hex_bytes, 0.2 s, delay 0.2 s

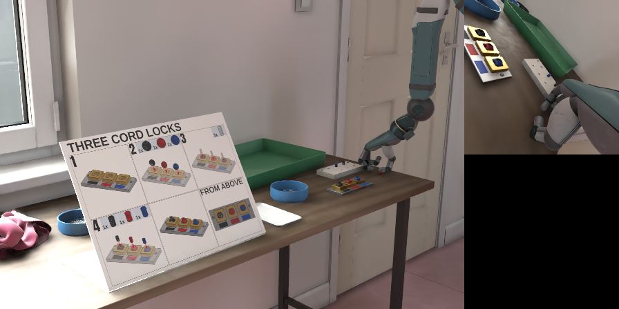R 433 559 1818, 0 100 0, -88 0 48, 6, tips 18 32 106, 18 62 108, 6 44 74. Base. Camera 563, 0 27 96, 100 0 0

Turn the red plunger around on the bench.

7FB7F87FA800800800E96800800800800800800800800800800800800
